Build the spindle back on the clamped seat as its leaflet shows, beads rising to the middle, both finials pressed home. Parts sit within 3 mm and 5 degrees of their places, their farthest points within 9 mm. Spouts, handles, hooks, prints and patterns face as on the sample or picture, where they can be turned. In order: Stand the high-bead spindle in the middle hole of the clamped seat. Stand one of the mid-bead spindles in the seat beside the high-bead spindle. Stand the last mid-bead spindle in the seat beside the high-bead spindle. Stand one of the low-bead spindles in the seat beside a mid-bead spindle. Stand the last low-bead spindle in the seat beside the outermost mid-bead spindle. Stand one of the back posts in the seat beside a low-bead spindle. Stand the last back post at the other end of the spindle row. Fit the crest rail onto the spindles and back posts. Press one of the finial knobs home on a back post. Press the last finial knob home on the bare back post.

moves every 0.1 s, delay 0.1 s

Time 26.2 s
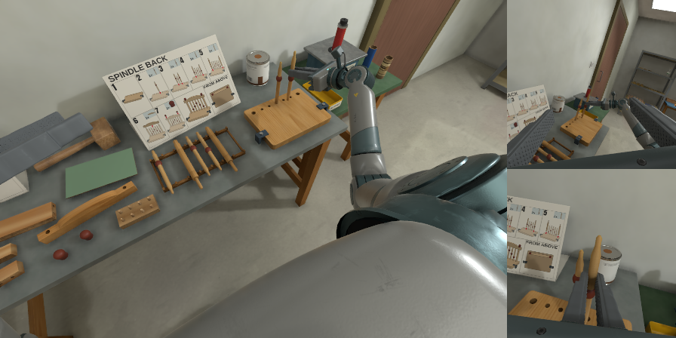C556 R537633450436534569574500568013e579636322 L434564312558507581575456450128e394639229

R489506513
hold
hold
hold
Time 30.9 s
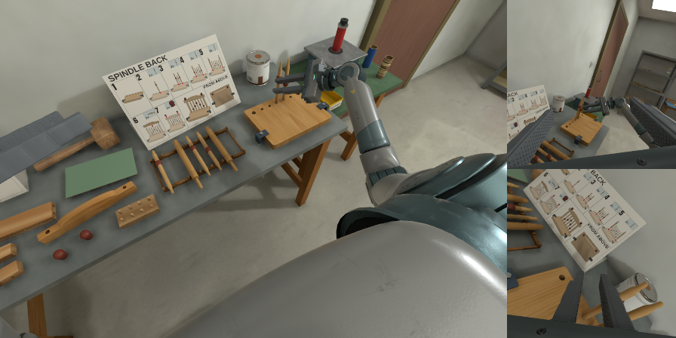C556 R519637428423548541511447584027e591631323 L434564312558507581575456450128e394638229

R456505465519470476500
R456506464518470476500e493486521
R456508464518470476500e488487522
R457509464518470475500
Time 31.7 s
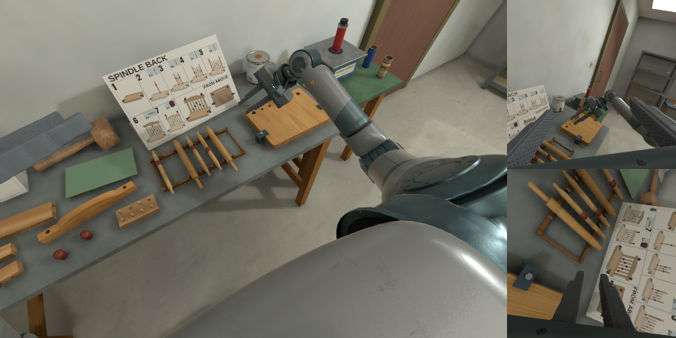C556 R491643406439577518431437536027e585622337 L434564312558507581575456450128e394639229

R463521464518469476500
R463522465518469475500
R464524466518470475500
R465525466518470476500
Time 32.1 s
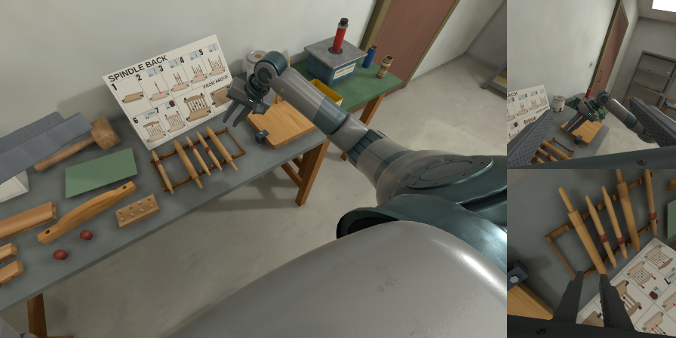C556 R478651394457589517410457496027e574620342 L434564312558507581575456450128e394639229

R467525467518471477500
R471522471516474479500
R476519475514478482500
R482515481510483486500
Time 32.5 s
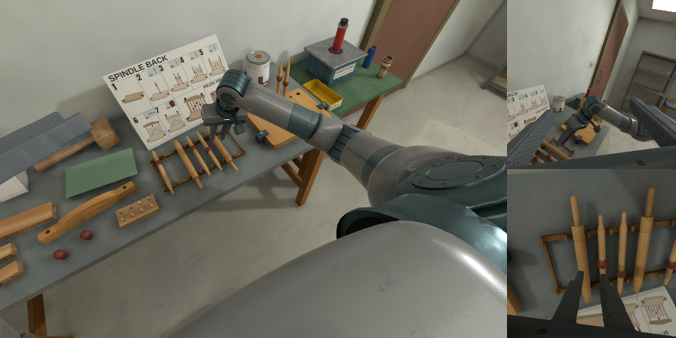C556 R468659384474594524409485461027e562620345 L435564312558507581575456450128e395638229

R487512486507487490500
R492507491504492494500
hold
hold
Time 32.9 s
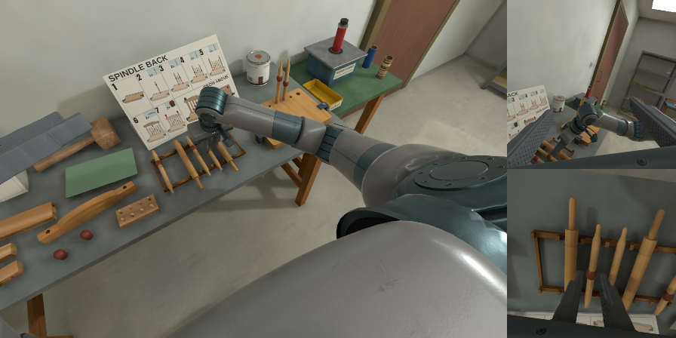C556 R464663380482594529415499448027e557620346 L435564312558507581575456450128e395638229

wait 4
R501500500
hold
hold
R501499499
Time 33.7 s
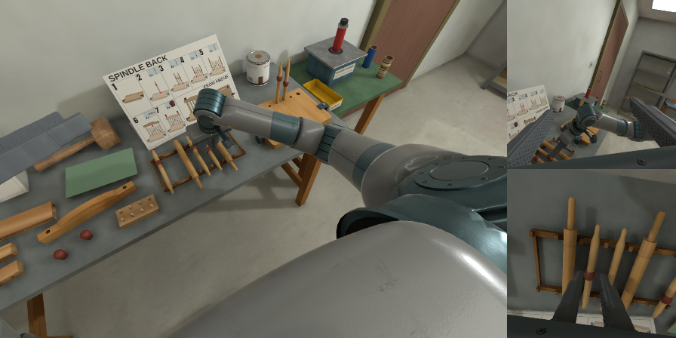C556 R463663380482594529415499447027e557620346 L435564312558507581575456450128e395639229

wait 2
R501505499
R502512499
R502522499
R502526499501500499500
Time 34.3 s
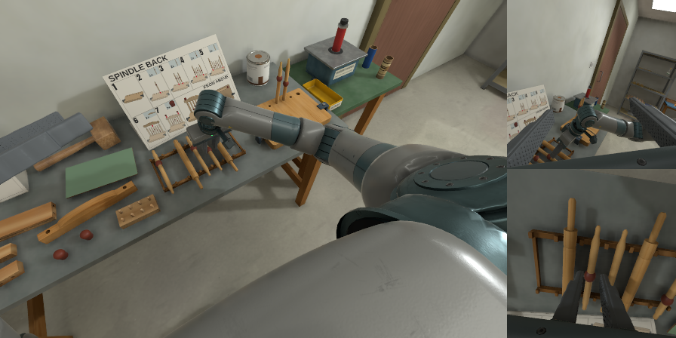C556 R464667380482594529415499447027e558621345 L435564312558507581575456450128e395639229

R501527499
R501522499
R501514500
R501506499500500500473
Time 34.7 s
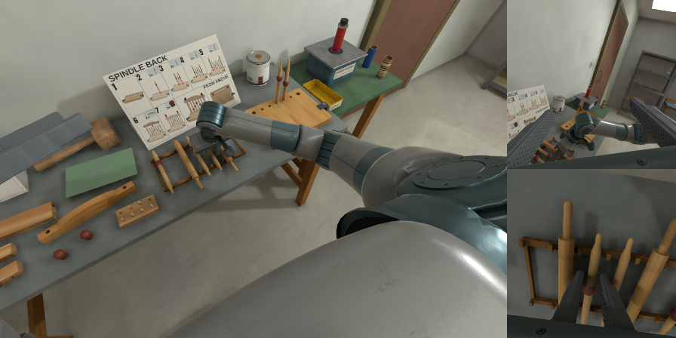C556 R464674380482594529415501447027e558623343 L435564312558507581575456450128e395639229

hold
hold
hold
R500498499
R500491499
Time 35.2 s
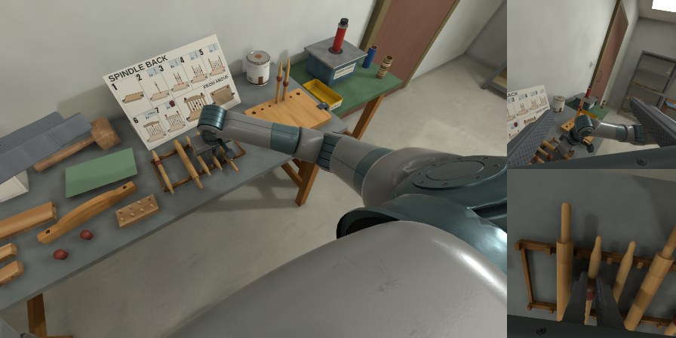C556 R464675380482594529415501447013e558623343 L435564312558507581575456450128e395639229

R501481500500501501500
R503463502498503503500
R506449505496506505500e502488510
R511442512492513511500
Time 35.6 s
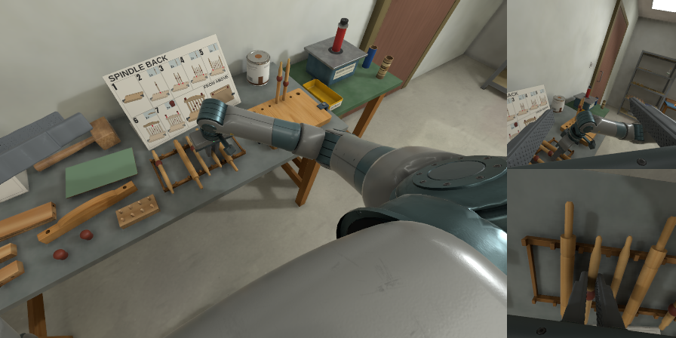C556 R465666381481594528414498450013e559621345 L435564312558507581575456450128e395639229

R516444518488520516500
R522452523484526521500
R525460526483529523500
R526466527482530524500
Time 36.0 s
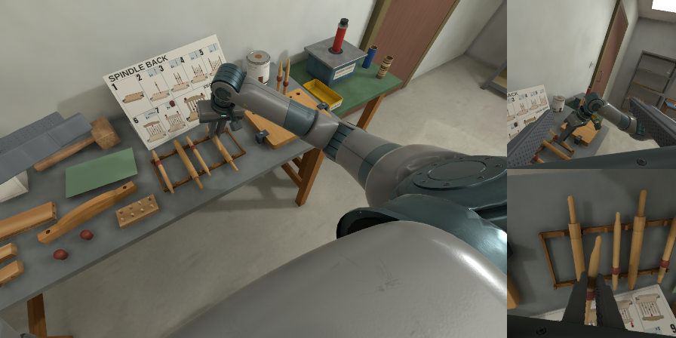C556 R471650387468592520407473475013e566619346 L435564312558507581575456450128e395639229

R526470527482530524500
R527473527482530524500
R528477527482530524500
R529480528483530524500
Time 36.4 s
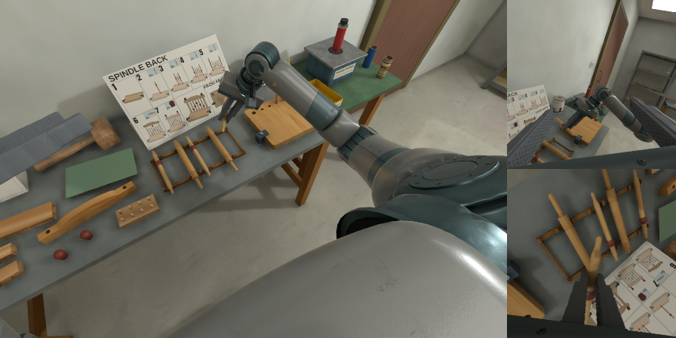C556 R479641396449585516416447515013e576621342 L435564312558507581575456450128e395639229

R531481528483530524500
R532483528483530524500e517517477
R533485527482530524500
R533488527482530524500
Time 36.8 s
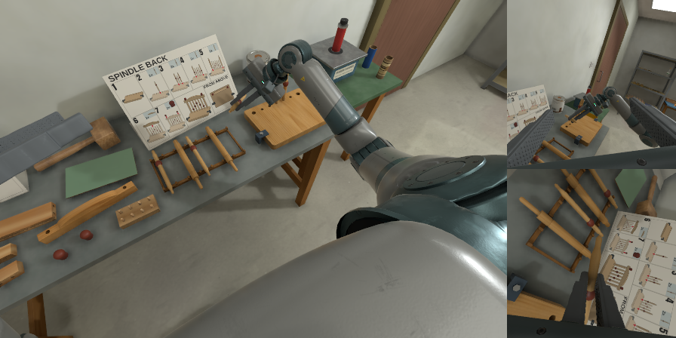C556 R489635406433572520445434551013e583625334 L434564312558507581575456450128e394639229

R535489528482531523500
R535490528482531523500
R535491527482530524500
R534492527483530524500
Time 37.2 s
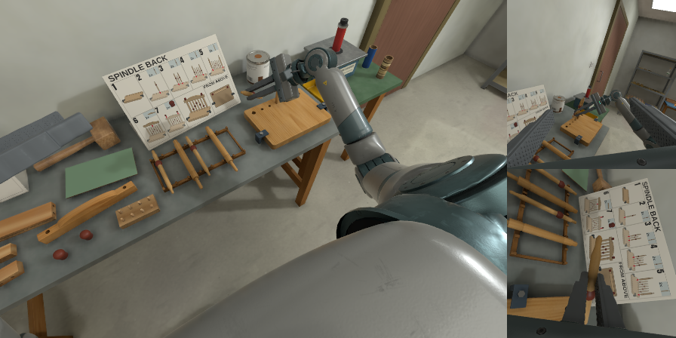C556 R500632415424558531485439578013e585631326 L434564312558507581575456450128e394638229

R535493527483530524500e489521477
R534494526483530524500
R534495525482530524500
R532497525482531523500
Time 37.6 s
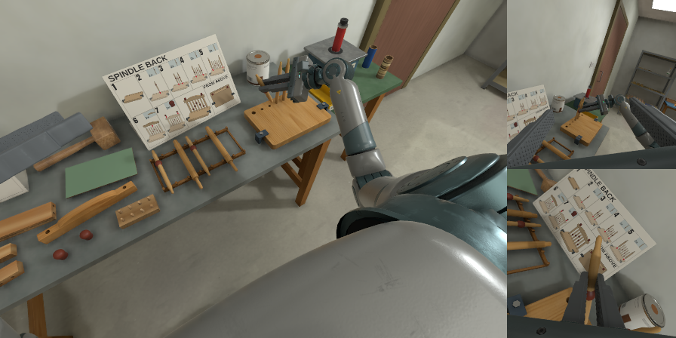C556 R512630424423544547528457586013e581638319 L434564312558507581575456450128e394638229

R531498525482531523500
R528501526482530523500
R523503528484528522500
R510508531487522518500
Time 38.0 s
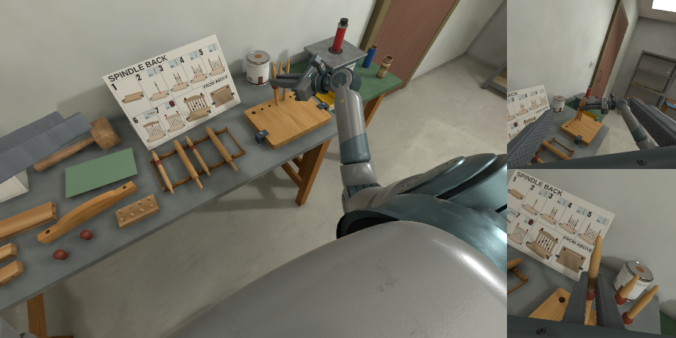C556 R522631435433536565566490574013e573643315 L434564312558507581575456450128e394638229

R497512532491516512500
R488512528
R485511522
R489506512
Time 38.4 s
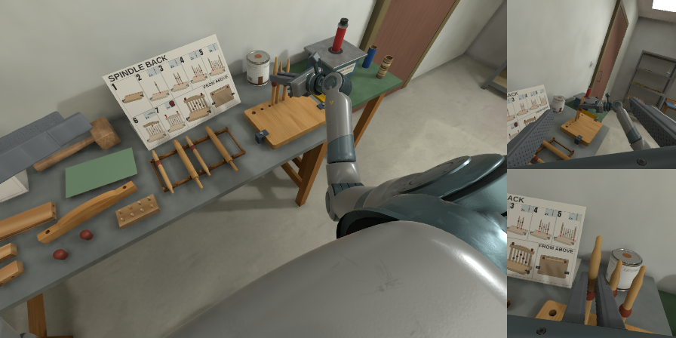C556 R520635443437535569574500567013e564643317 L434564312558507581575456450128e394638229

R494503505
hold
hold
hold
hold
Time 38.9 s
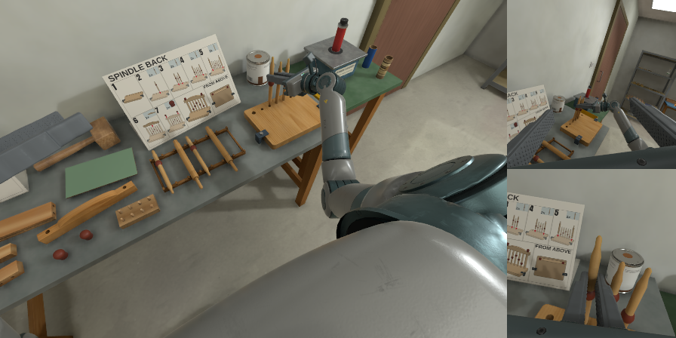C556 R518636445437535569574500567013e563643318 L434564312558507581575456450128e394638229

hold
R500500498
R500502498500500501500
R501505498
R501509498
R501512498
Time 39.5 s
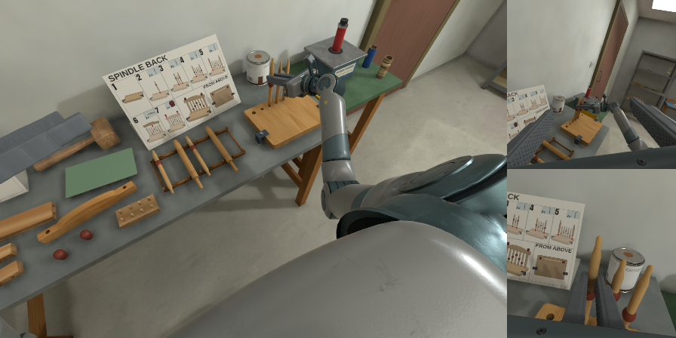C556 R518638445437534569574501567013e563643318 L434564312558507581575456450128e394638229

R500514499
R500520498500500500500
R500525498
R501528497
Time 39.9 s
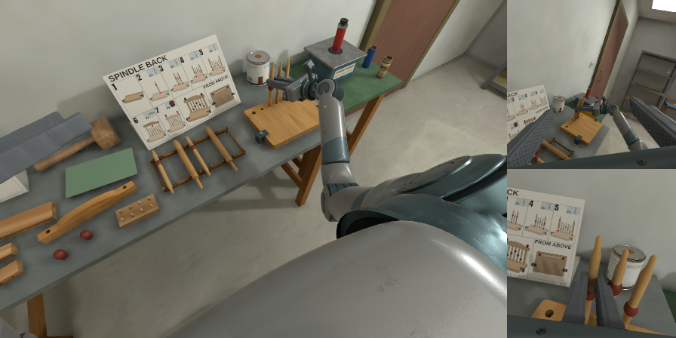C556 R518642445437533570574500567013e562644316 L434564312558507581575456450128e394639229

R501527497
R501525496
R501524497
R500517498
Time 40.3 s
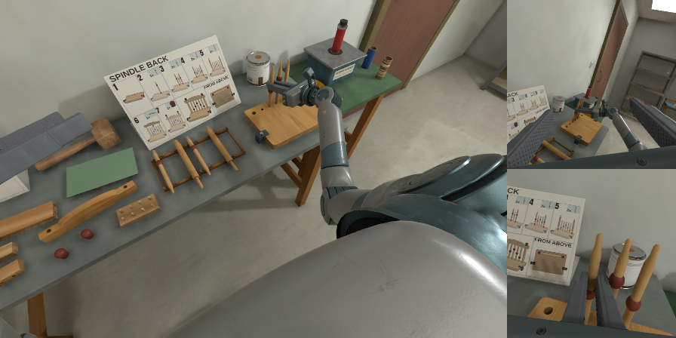C556 R519644446436529571574499567013e562645316 L434564313558507581575456450128e395639230

R500510499
R499506499
R499502499
hold
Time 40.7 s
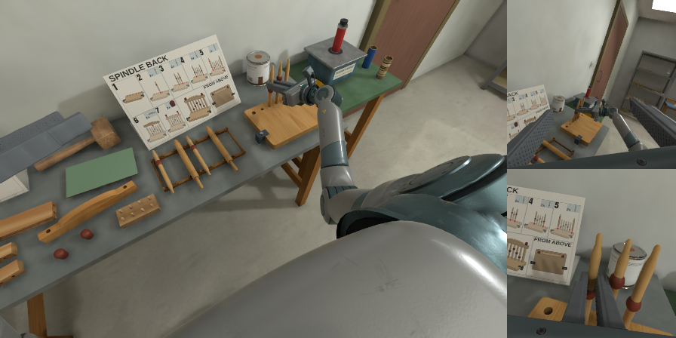C556 R518644445436532570574500567013e562645315 L434564313558507581575456450128e395639229

R500501498
hold
hold
hold
R501499498499500500500
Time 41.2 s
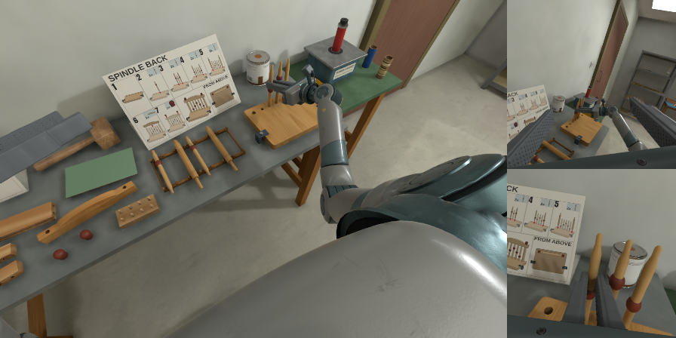C556 R518644445436532570574500567013e562644315 L434564312558507581575456450128e394638229

R501498498500500501500
hold
R501498498501500501510
R500498499500500500508
R500498499
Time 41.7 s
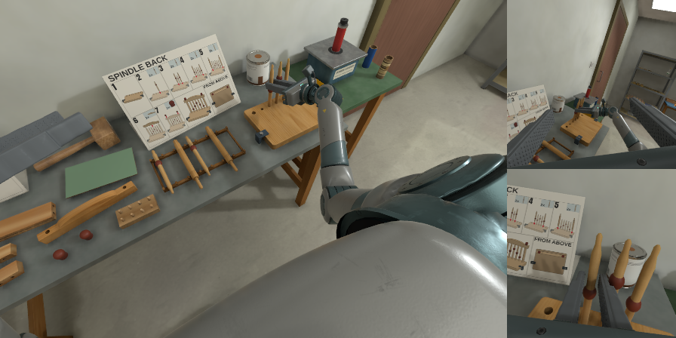C556 R518644445436531570574500567021e562645315 L434564312558507581575456450128e394638229

hold
R501498498
R505496493
R510492486501500500500
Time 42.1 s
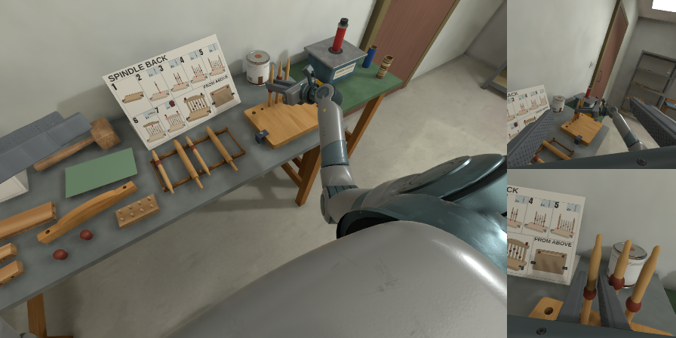C556 R519643444436532570574500567021e562645315 L434564312558507581575456450128e394638229

R516486474503497497500
R516481464505492494500
R504481460510484487500
R487484463514477481500
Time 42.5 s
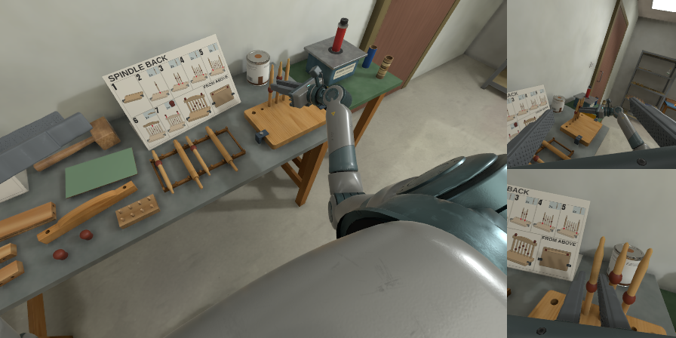C556 R523639435434532568569492572021e570646310 L434564312558507581575456450128e394638229

R472490468517473477500
R464494472518471476500
R461497473519470475500
R460498473519470475506
